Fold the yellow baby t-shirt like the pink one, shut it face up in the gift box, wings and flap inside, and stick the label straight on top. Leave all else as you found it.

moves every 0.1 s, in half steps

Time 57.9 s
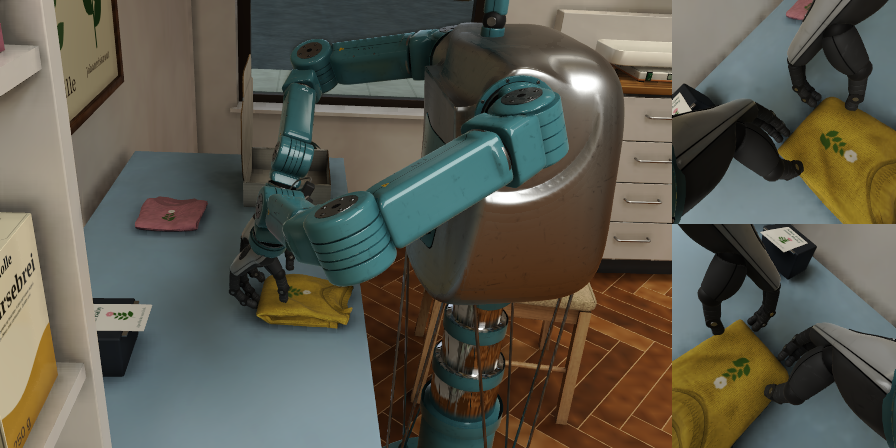C526 R474666532534593486408530475043t515518624i521576625m504576625e488585612 L473666507535593512591470472043t515482624i521424625m504424625e506593429

R498524500 L498524500e500506506
R500520500 L498520500
R500516500 L498514500
R500510500 L502512500
R500508500 L500508500
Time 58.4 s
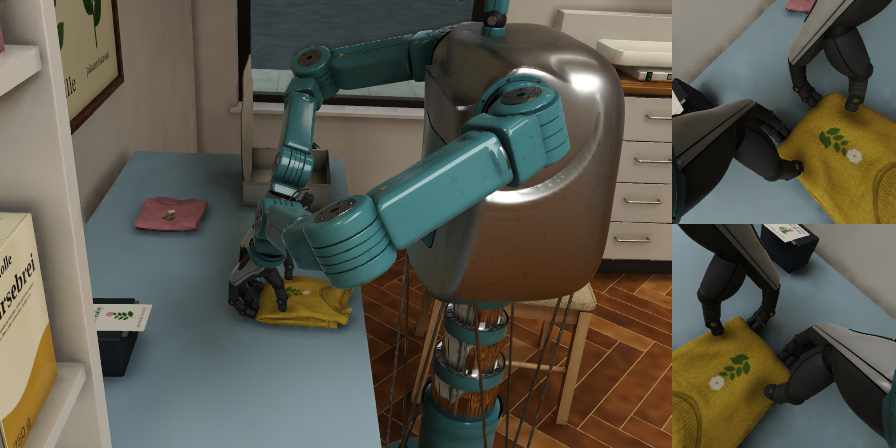C526 R473671532533593486408529475043t515518624i521576625m504576625e489588611 L473671507534593512591470472043t515482624i521424625m504424625e506595430

R500506500 L500506500
R500504500 L500504500
hold
hold
R500502500 Lm500498501
R502504500502500504500 L502504500500500506500
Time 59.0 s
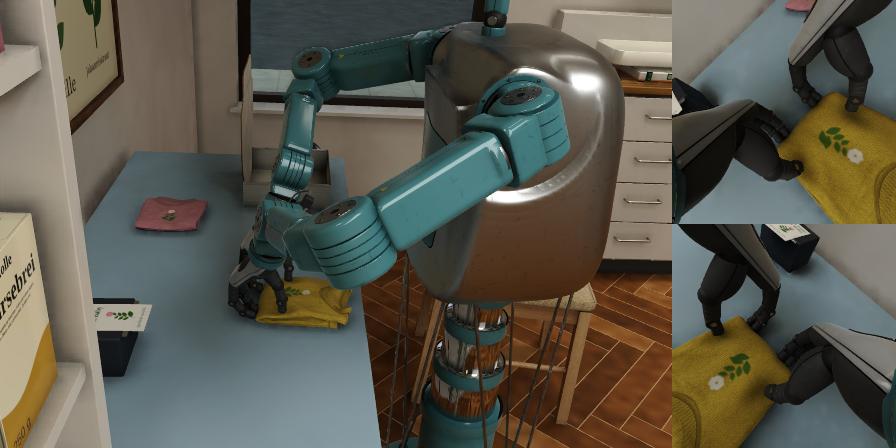C526 R473672532533593486407529475043t515518624i521576625m504575625e489589611 L473672507534593512592471472043t515482624i521424625m504425625e506596430

R504506500502500514500 L504508500500500514500
R506508500502500520500m500502501 L506508498502500520500m500497501
R506508502499500522500 L506508498501500522500
R506506502500500516500t500504500i500498500m500500501 L506508498500498518500t500497500i500502500m500499501
R506506500t501510499i500494500m500498500 L506506500500498506500t501489499i500507499m500502500
